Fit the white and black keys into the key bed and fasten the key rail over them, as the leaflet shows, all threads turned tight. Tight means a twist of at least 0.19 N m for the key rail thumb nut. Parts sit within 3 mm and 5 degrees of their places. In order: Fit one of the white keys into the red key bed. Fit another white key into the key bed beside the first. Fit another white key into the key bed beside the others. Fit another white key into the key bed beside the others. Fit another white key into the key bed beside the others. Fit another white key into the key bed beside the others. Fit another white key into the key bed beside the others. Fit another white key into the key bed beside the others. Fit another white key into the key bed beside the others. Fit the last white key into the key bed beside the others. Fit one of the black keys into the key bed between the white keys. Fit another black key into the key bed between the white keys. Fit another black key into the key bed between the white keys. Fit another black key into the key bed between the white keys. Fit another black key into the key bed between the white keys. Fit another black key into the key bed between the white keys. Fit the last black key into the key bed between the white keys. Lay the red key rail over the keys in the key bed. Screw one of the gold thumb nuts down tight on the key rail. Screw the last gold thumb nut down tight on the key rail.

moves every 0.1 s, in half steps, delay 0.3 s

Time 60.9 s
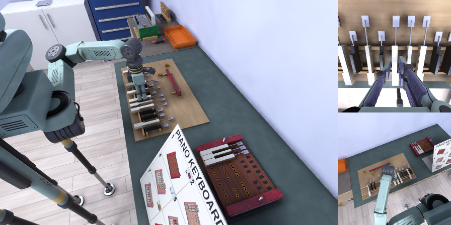C546 R458645421500600500528500404019e371599438

hold
hold
hold
R500500500500500500481
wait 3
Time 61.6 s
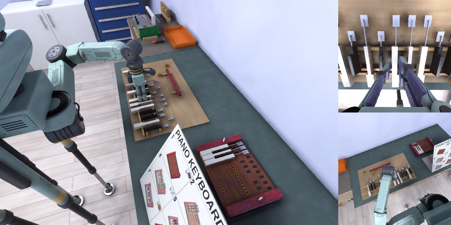C546 R458646421500600500528500404019e371600438

hold
hold
hold
hold
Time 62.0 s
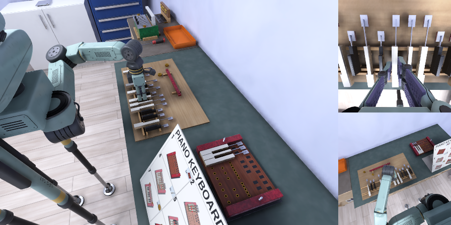C546 R458646421500600500528500404014e371600438

R500490500
R500472500
R506446495
R512422489
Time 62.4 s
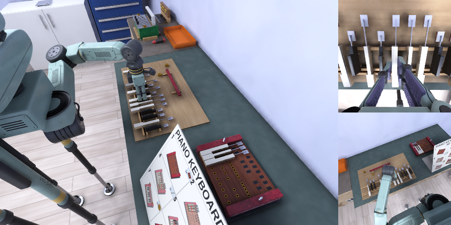C546 R458646421500600500528500404013e371600438

R533426472
R561456447
R581484430
R586498425
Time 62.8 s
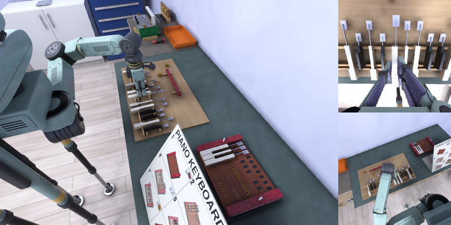C546 R460636420500600500528500404013e373594437

R587500423
R589500424
R586500425e608484486
R589500424e618510488
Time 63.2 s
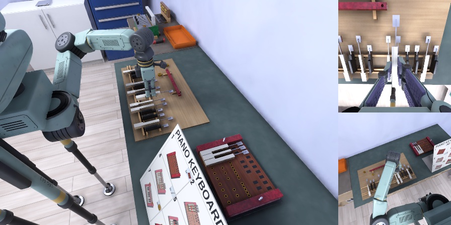C546 R474630407499600500528501404013e391585438

R589502424e620516483
R586502425
R586500425
R585500423
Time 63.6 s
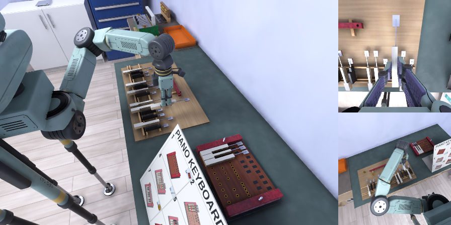C546 R492630391499600500528501404013e415582435

R582500420
R579502415
R576500412
R570500408
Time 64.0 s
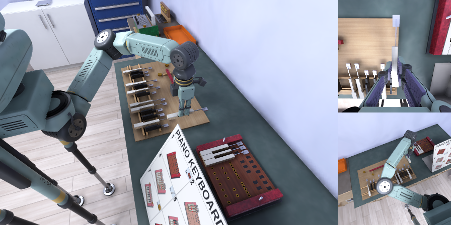C546 R510630376499600500528501404013e437581427

R567500407
R563502404
R559502405
R556502408
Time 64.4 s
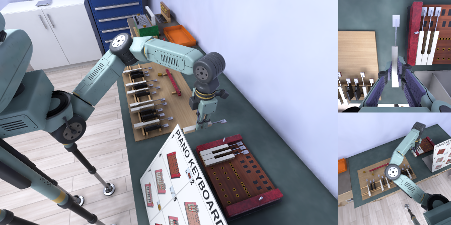C546 R525630358499600500528501404013e456581413

R548508420
R536520442
R523528465
R511528482
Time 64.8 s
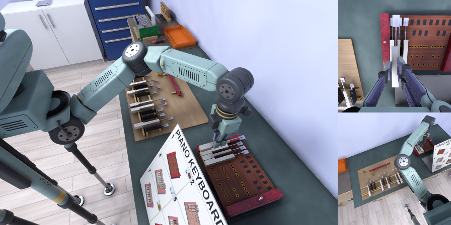C546 R538630337499600500528501404013e470582395

R504522495
R500516500
R501510502
R502506501
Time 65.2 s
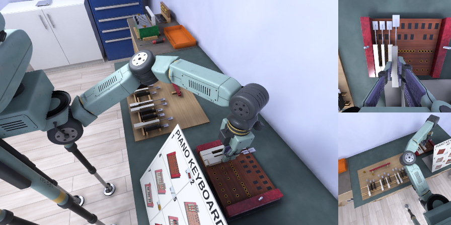C546 R543635328500600500528500404013e476584387

R500504500
hold
hold
hold
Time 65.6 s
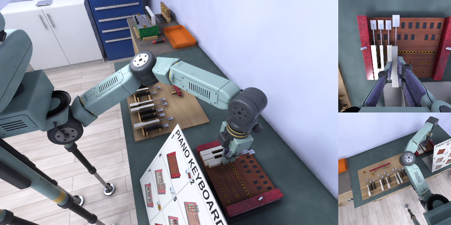C546 R543637328500600500528500404013e476586388

R500508500
R498518499
R498524499
R500524500
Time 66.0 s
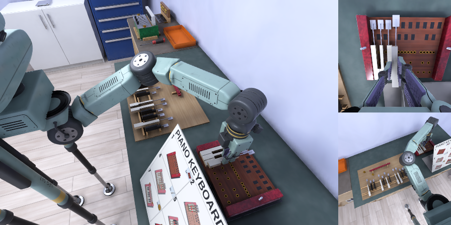C546 R543637328500600500528500404013e476586388

R500520500
R500516500
hold
hold
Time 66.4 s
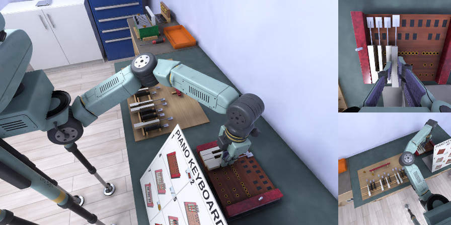C546 R543642328500600500528500404013e476587389

hold
R500500500500500500510
R500500500500500500506
hold
hold
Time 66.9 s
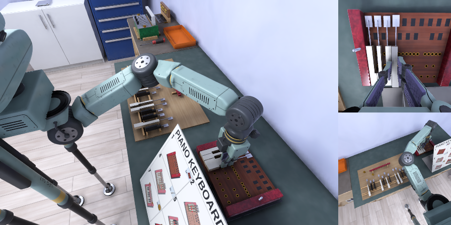C546 R543644328500600500528500404013e477588389

R500498500
R500482500
R498464506
R486450525
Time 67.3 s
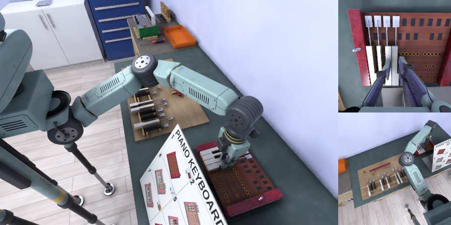C546 R543644328500600500528500404019e477588389

R471450550
R455466576
R447486591
R444500598
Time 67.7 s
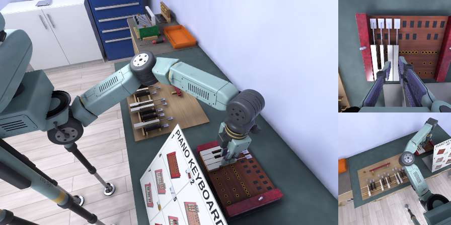C546 R542638330500600500528500404019e475585390

R444500598e434504583
R442500598e430506577
R441502597
R441502595
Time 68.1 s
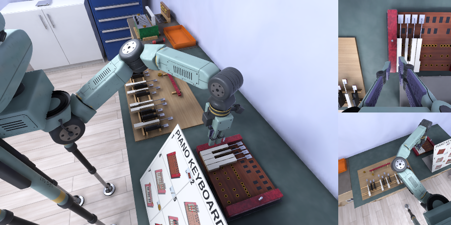C546 R532633347501600500528500404019e463582406

R439500597
R437500594
R437502594
R438502592
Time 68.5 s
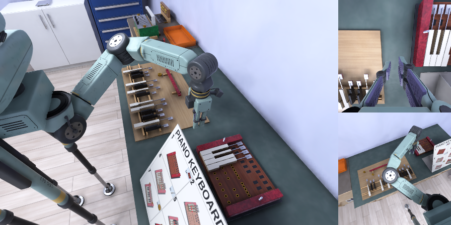C546 R520633368501600500528500404019e447582421

R437500594
R436500592
R435500594
R435500594
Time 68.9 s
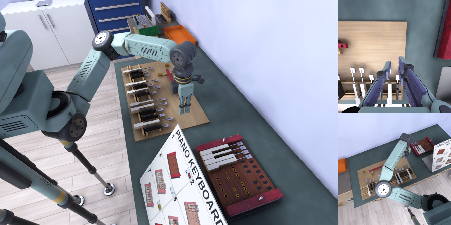C546 R507633387501600500528500404019e429584432

R437500596
R435502596
R438500590
R438500592
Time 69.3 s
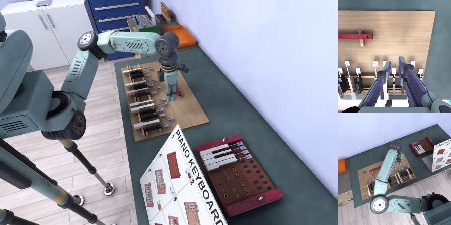C546 R494633406501600500528500404019e410587438

R438500592
R435500596
R436500592e435494487
R435500594e438488484
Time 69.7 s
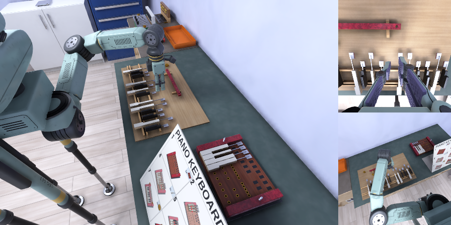C546 R481633426501600500528500404019e393591440

R435500594
R437500594
R438500592
R438500592
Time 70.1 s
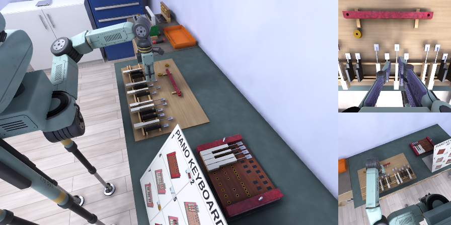C546 R467633445500600500528500404019e379592438

R436502590e474492488
R438502590e479480486
R440500585e484484489
R456506566
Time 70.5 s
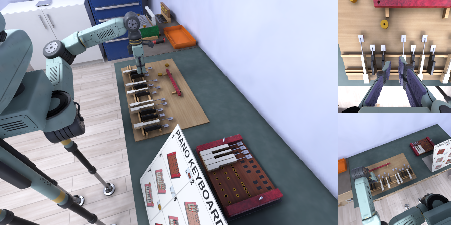C546 R454633465500600500528499404019e371594437

R470516547
R484522527
R492522512
R497516503
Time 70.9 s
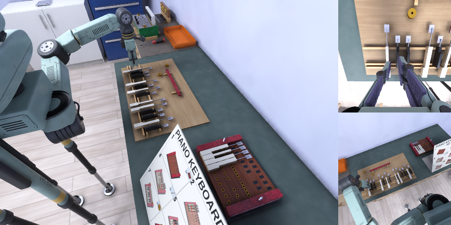C546 R442634482500600499528499404019e367592435

R500510500
R502506501
R502504501
hold
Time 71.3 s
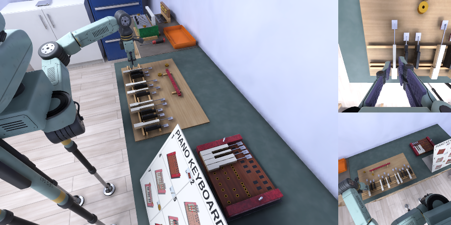C546 R440638485500600500528500404019e367594435

R500502500
hold
hold
R500510500
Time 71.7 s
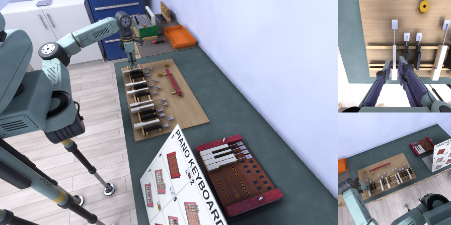C546 R440639485500600500528500404019e367595435

R501520498
R500528500
R500528500
R498524499
R500516500
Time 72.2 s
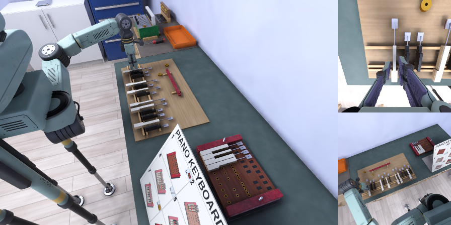C546 R440642485500600500528500404019e366596435

hold
R500502500
hold
hold
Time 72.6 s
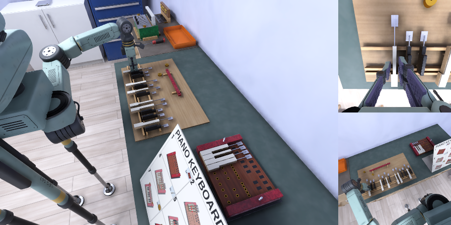C546 R440646485500600500528500404019e365598436

R500500500500500500481
hold
hold
hold
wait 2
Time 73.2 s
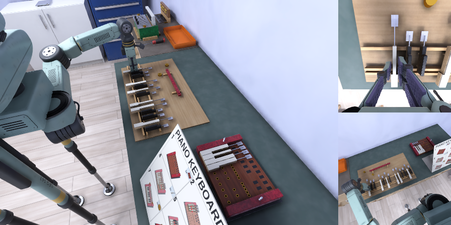C546 R440646485500600500528500404014e365598436

hold
hold
R500496500
R500482500
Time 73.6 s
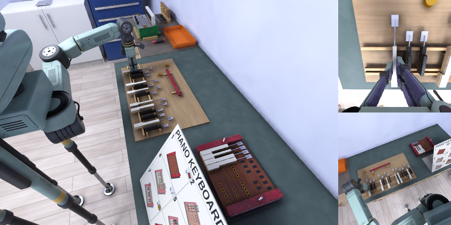C546 R440646485500600500528500404008e365598436

R501460498
R507434492
R514420479
R535440452
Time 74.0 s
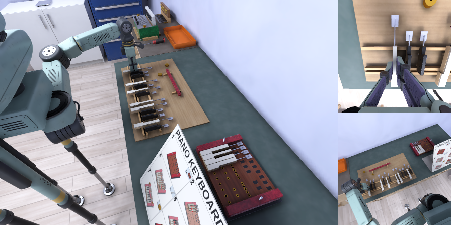C546 R440645485500600500528500404008e365598435

R551472425
R564492410
R562498408
R565500406
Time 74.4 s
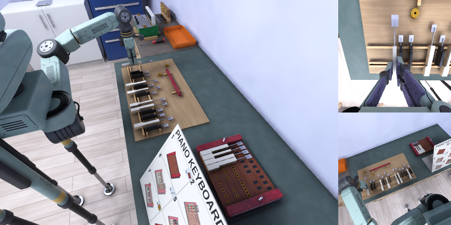C546 R443631481500600500528500404008e368591434

R565500406
R562500408
R565502406
R564500408
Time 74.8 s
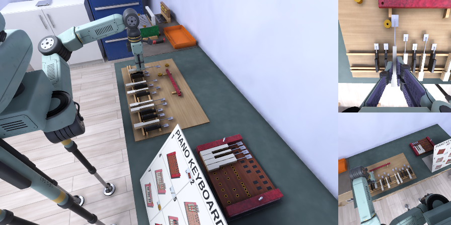C546 R456630461500600501528501404008e372587434

R564500408
R565500404e563502512
R562500408e570516516
R562500410e574506509
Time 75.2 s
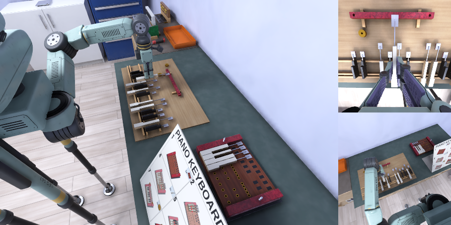C546 R469630442500600501528501404008e380584435

R564500408
R564500408
R565500406
R562500408e592512493
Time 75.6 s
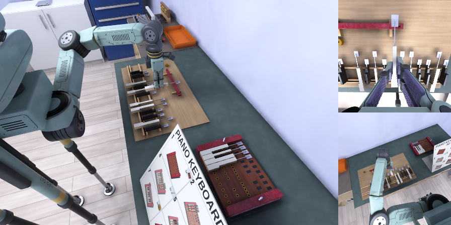C546 R483630423500600500528500404008e395584438

R562500408e594520492
R564502410
R565500406
R562498408
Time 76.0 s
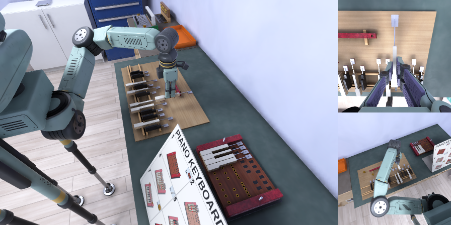C546 R496630403500600501528501404008e413582436

R562498408e590508462
R562500408e595522459
R561502405e591518451
R559500403
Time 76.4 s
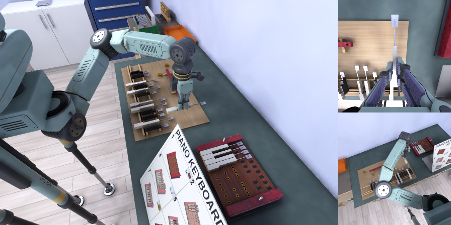C546 R509630384499600500528501404008e432581429

R557500404
R558500402
R555500404
R554500401
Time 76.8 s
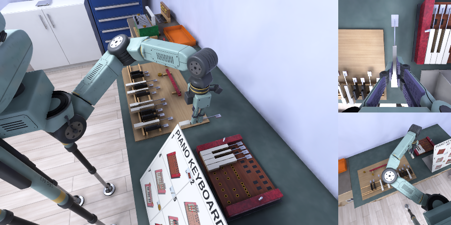C546 R522630364499600500528500404008e452584419

R553498403
R553500405
R549504410
R539514430
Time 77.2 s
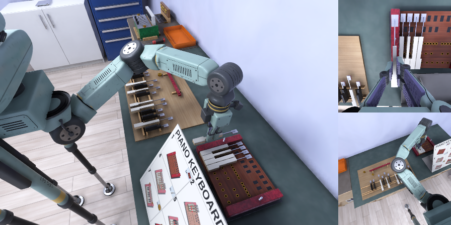C546 R533630344499600500528501404008e467583402

R525524457
R514526481
R506524493
R502518499
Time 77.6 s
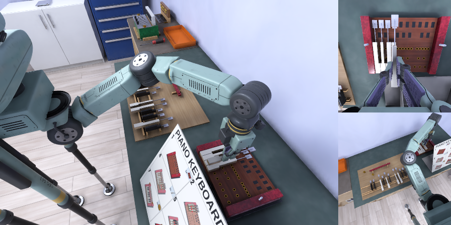C546 R543631326499600501528501404008e477585385

R500512500
R500506500
R500504500
hold
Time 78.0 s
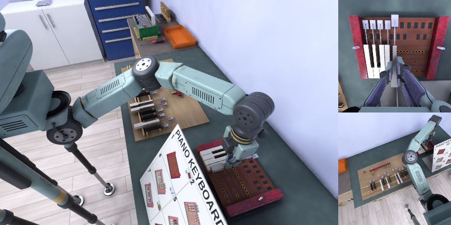C546 R545636323500600500528500404008e479588383

hold
hold
R498510499
R498518499
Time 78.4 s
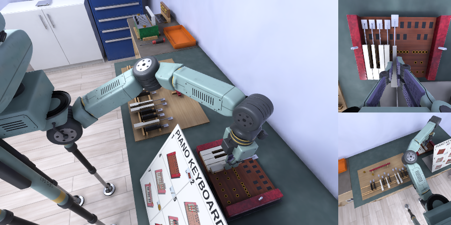C546 R545637323500600500528500404008e479588383

R500524500
R500524500
R500522500
R500516500
R500508500
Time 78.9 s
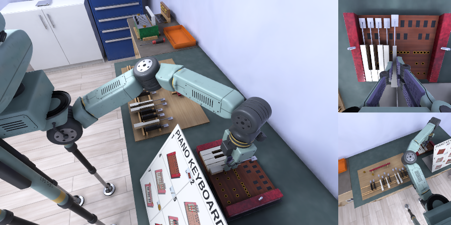C546 R545640323500600500528500404008e479589384

hold
hold
R500500500500500500511
hold
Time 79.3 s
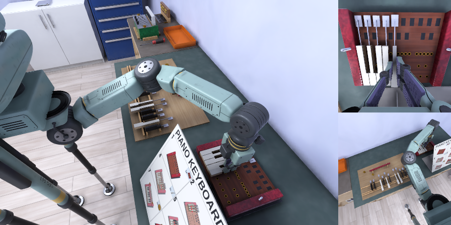C546 R545644323500600500528500404008e479591385

hold
hold
R499498502
R499482502
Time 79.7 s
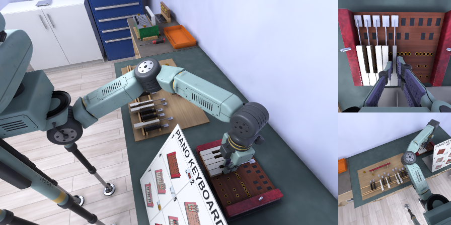C546 R545644323500600500528500404015e479591385

R496462505
R486448525
R472450554
R458468581
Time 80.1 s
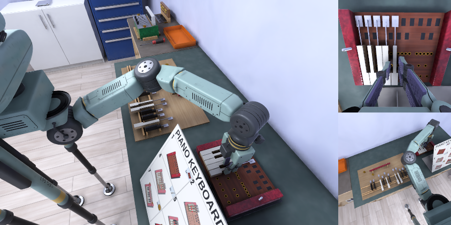C546 R545643323500600500528500404019e479590384

R447488595
R446500601
R445502603
R441500602
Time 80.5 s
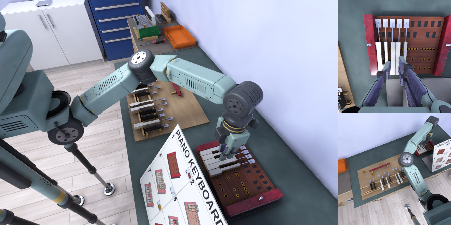C546 R539633333501600500528500404019e473585393

R438500601e427508581
R435500596
R433502595
R428502591
